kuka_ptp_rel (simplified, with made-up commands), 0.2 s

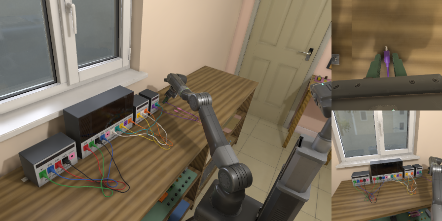R joints 33 70 15 16 75 -39, 753 -453 15, 42 4 -91, 9 -100 0, 24. Torso joints 282. Base. Camera -13 862 851, 42 -74 -52, -83 -55 11

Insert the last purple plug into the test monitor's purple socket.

GRIP(0.4)
